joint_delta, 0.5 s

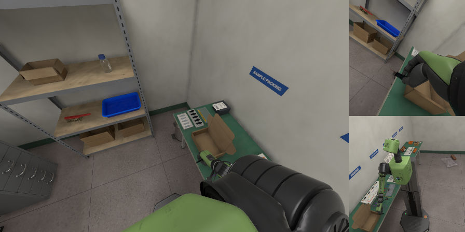R joints -42 32 108 -20 34, 276 -302 93, 17 2 -99, 98 -4 17, 3, tips 15 38 124, 24 56 125, 6 57 125, -10 42 59. Torso joints 907. Base. Camera 119 -34 857, 57 -28 -77, -44 -90 0

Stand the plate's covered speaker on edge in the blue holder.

R497502500504502497t501505498i500498499m500498499r500500500 B478500502
